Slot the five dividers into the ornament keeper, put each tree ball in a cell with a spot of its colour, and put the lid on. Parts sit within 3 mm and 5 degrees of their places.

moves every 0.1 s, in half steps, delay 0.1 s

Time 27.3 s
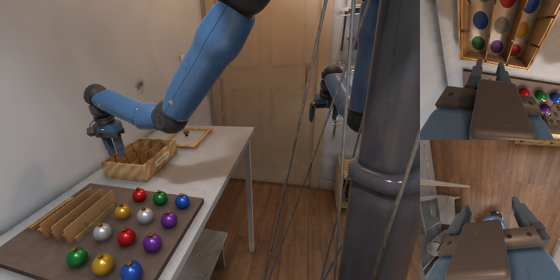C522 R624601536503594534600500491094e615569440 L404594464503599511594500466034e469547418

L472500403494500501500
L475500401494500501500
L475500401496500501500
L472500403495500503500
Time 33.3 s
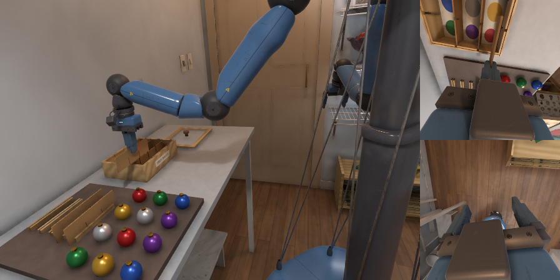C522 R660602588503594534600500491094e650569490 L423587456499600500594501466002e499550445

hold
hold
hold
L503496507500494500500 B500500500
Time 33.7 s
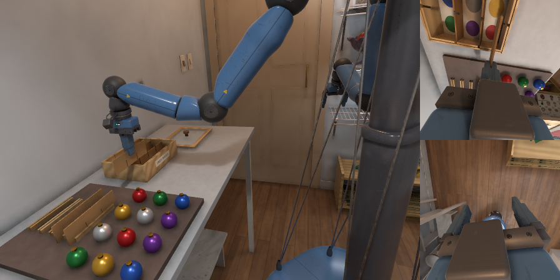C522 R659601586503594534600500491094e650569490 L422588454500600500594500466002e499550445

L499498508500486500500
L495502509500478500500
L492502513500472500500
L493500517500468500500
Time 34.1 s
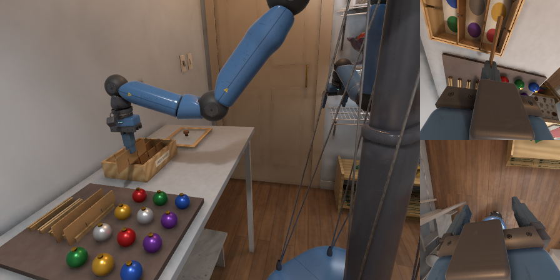C522 R660602587503594534600500491094e650569490 L422588456500600500597500475002e499550445

L495498521500464500500
L497498522500464500500
L495498519500466500500
L493500517500464500500
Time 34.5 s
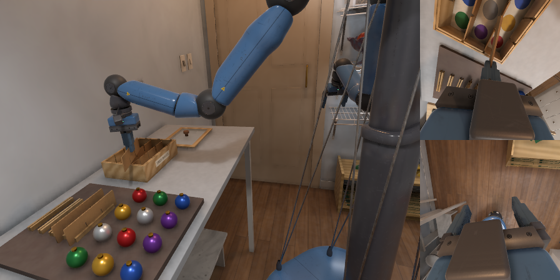C522 R659602587503594534600500491094e650569490 L420588461500600500600500505002e497548448

L493500517500464500500
L493500517500466500500
L495500519500466500500
L495498521500464500500
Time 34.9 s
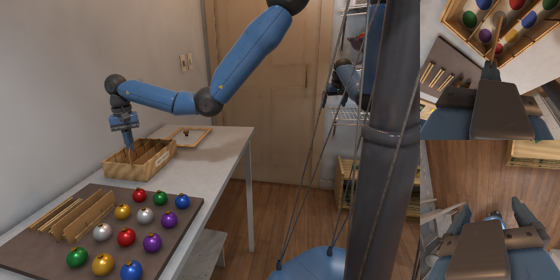C522 R659601586503594534600500491094e650569490 L419588465500600500595500531002e495546450

L495498519500464500500
L495498517500464500500
L495500517500464500500
L493500519500466500500
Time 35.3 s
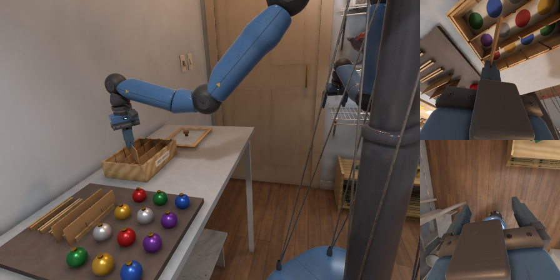C522 R659602587503594534600500491094e650569490 L418588469500600499584500554002e494545451

L493498521502466500500
L495498519500464500500
L495500519500464500500
L495498519500466500500
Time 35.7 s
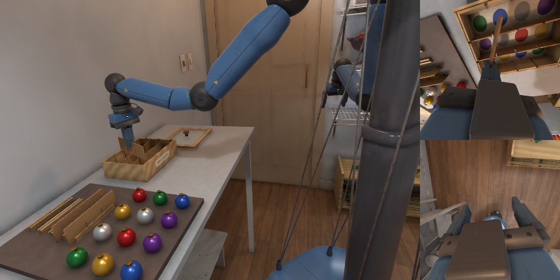C522 R659601586503594534600500491094e650569490 L416588474500600499564500577002e492542454

L495498519500466500500
L495500517500466500500
L494502515500470500500
L496506512500478500500
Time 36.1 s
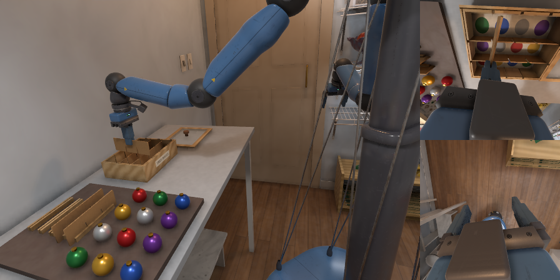C522 R659602586503594534600500491094e650569490 L415588478501600499542500591002e490540456

L499512506500488502500
L500510502500494502500
hold
hold
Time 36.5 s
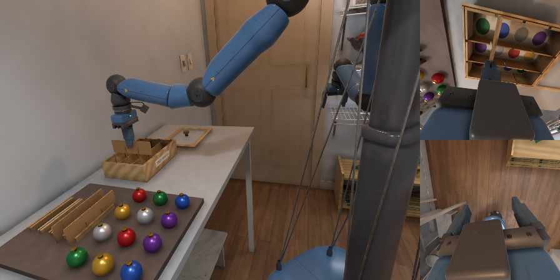C522 R659602586503594534600500491094e650569490 L414590479500600499534501594002e490540457

hold
hold
hold
L498498500
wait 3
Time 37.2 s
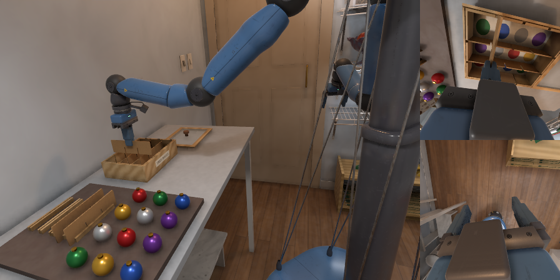C522 R659602586503594534600500491094e650569490 L414590479500600499534501594002e490540457

L501508496502500500500
L499514494
L499516496
L500516498
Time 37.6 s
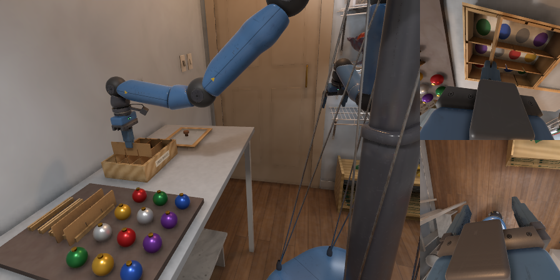C522 R659602586503594534600500491094e650569490 L414592478500600500534500594002e490540456

L500516498
L500514500
hold
hold
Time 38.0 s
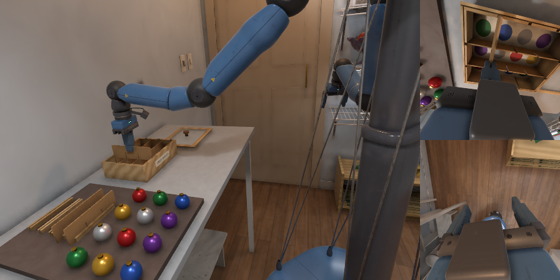C522 R659602586503594534600500491094e650569490 L414595478500600500534500594002e490541456

hold
L500512498
L500526498
L500534500
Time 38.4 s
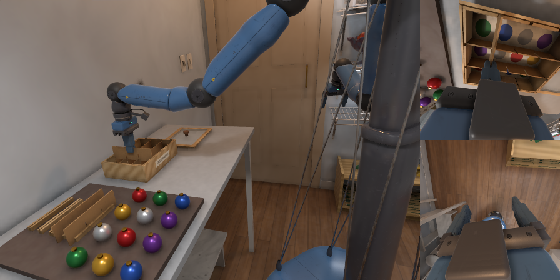C522 R659602586503594534600500491094e650569490 L414598478500600500534500594002e491541456

L500538500
L500534500
L500528500
L500520500
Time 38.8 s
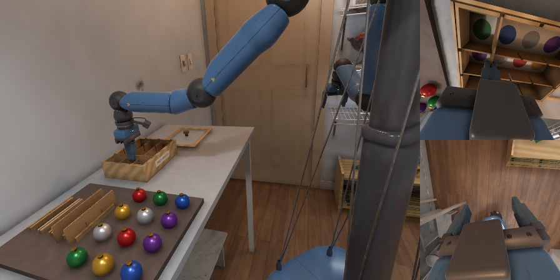C522 R659602586503594534600500491094e650569490 L414605478500600500534500594002e490540456

L500514500500500500520
hold
L500502500
hold
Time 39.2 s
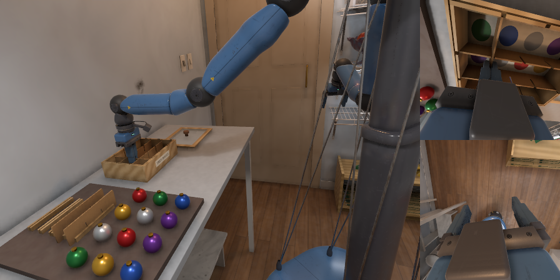C522 R659602586503594534600500491094e650569490 L414608478500600500534500594020e490540456

hold
hold
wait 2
L502480500
L500458498
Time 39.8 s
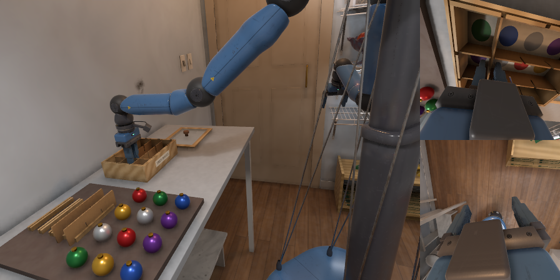C522 R659602586503594534600500491094e650569490 L414606478500600500534500594022e490540456

L498436490502496500500
L495426477502488502512
L492448460501476506500
L490480446501468506500
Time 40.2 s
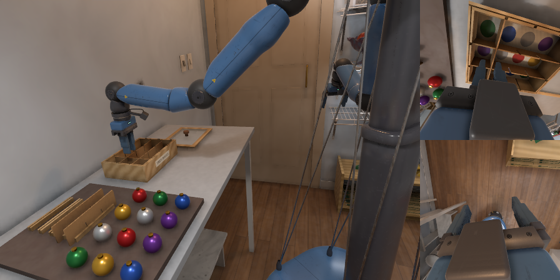C522 R659602587503594534600500491094e650569490 L413594475498600501528500596022e491541454

L487498437501466506500
L485500439501466508500
L487500439500464510500
L487498439498464510500
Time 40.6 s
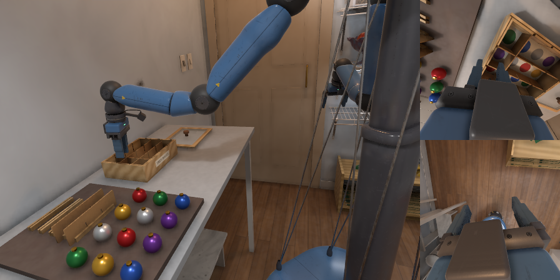C522 R659601586503594534600500491094e650569490 L410593462492600501502500600034e493544448

L487500439499464508500
L487500439499464508500
L487498439497466510500
L487498439497466510500
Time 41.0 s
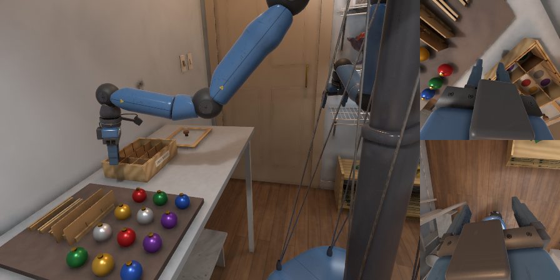C522 R659602586503594534600500491094e650569490 L408593448486599496474500597034e494547443

L487500439497466510500
L487500439497464508500
L487498439495464507500
L487498439495466507500
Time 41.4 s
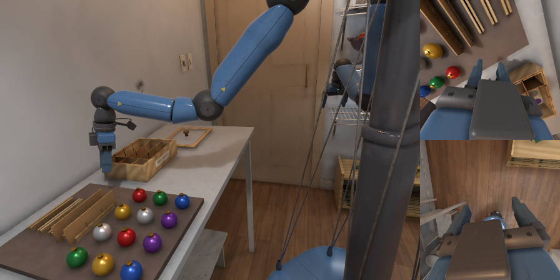C522 R659601586503594534600500491094e650569490 L404592433481597488446500584034e495547438

L487500439495466507500
L485498439493464507500
L485498439493464507500
L487498439493466507500
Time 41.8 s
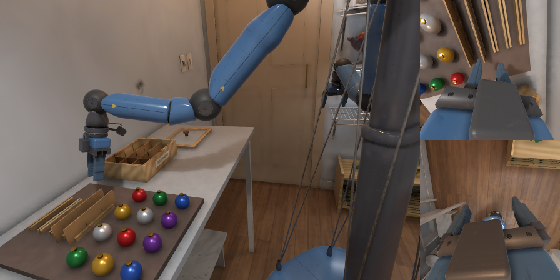C522 R659601586503594534600500491094e650569490 L402592421480596479428500569034e493546436

L489498440493466505500
L487498441493466505500
L487500441491466505500
L488500448491470503500
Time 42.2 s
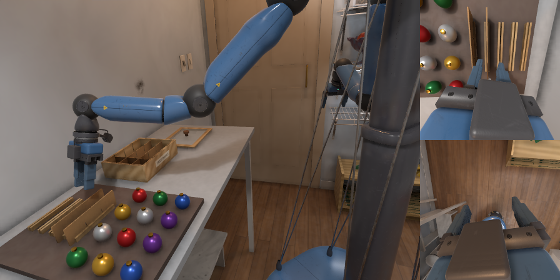C522 R659602586503594534600500491094e650569490 L399592407483594469412500547034e489542432

L494506463495478503500
L497512477498488502500
L499508492498494500500
hold
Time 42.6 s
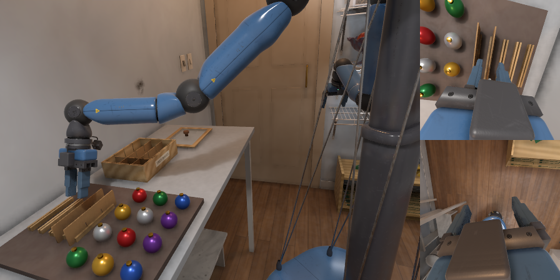C522 R659601586503594534600500491094e650569490 L398594400487592464406500534034e485537430

hold
L500500500
L500502498
L498516498
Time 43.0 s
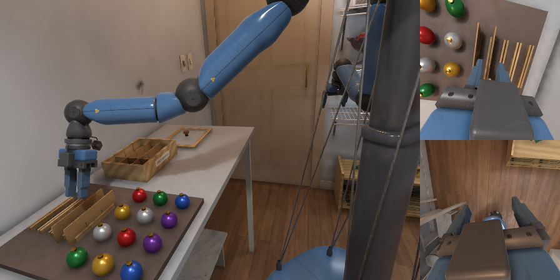C522 R659602586503594534600500491094e650569490 L398594400487592463406500534034e485536430

L497530495500502502500
L497538495
L500538498
L500530500
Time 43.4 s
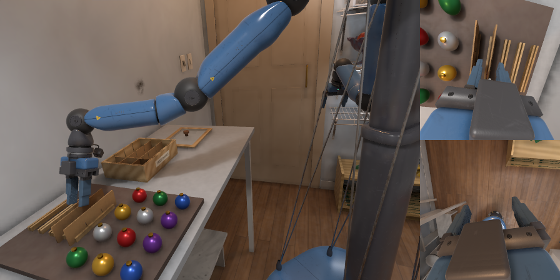C522 R659601586503594534600500491094e650569490 L397601399486592463406500535034e484536430

L500522500
L500512500
hold
hold
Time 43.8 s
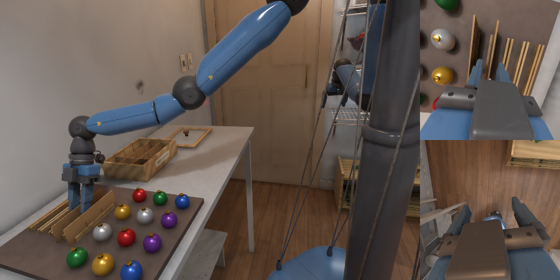C522 R659601586503594534600500491094e650569490 L397605399486592463406500535034e483534429

L502500500500500500466
hold
hold
hold
hold
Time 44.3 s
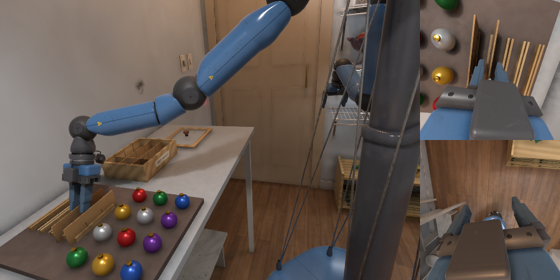C522 R659602586503594534600500491094e650569490 L397605399486592463406500535020e483535429

hold
hold
hold
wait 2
L500480500
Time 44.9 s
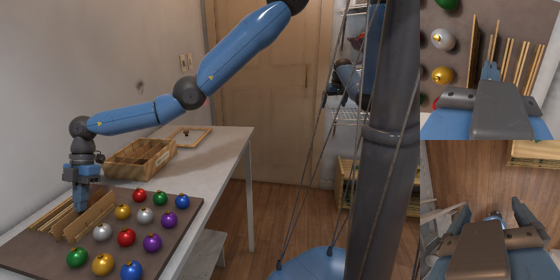C522 R659601586503594534600500491094e650569490 L397605399486592463406500534002e483535429

L500458502
L501434506500502500500
L504420515500508500500
L510436538500518500500
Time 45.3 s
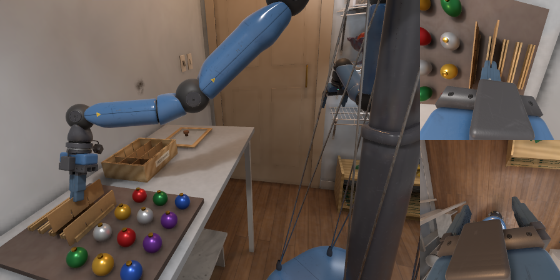C522 R659601586503594534600500491094e650569490 L397592401485592464407499537002e486538430

L517464561498528500500
L517484573498534500500
L517496575500536498500
L517500575500536498500
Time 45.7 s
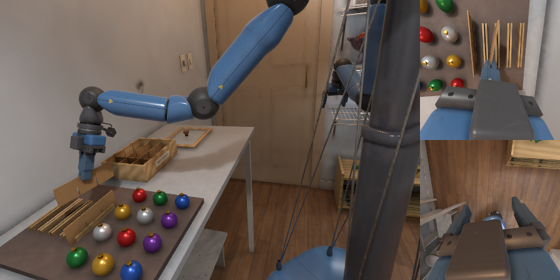C522 R659602586503594534600500491094e650569490 L400587414478592467417500556002e492544435

L519502574500536500500
L519500574502536500500
L517500573500536500500
L517500575500536500500
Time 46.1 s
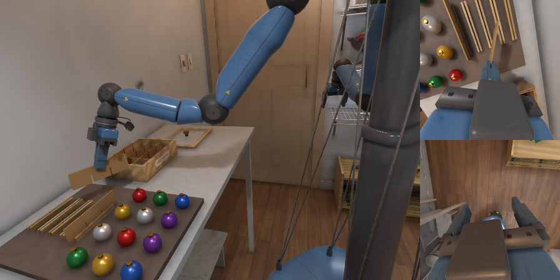C522 R659601586503594534600500491094e650569490 L404587430470592475435500576002e499550440

L519500576500536498500
L517500573500536498500
L517500573500536500500
L517500573502536500500
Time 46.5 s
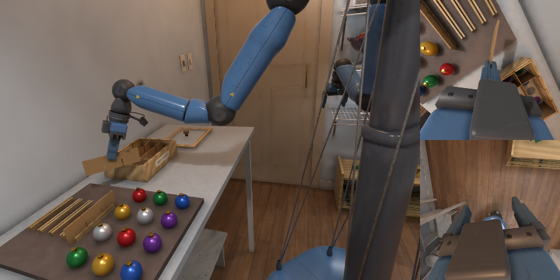C522 R659602587503594534600500491094e650569490 L408587447464592484459501591002e504554444

L519500574502536500500
L519500574500534500500
L517500573500534500500
L517500573500536500500
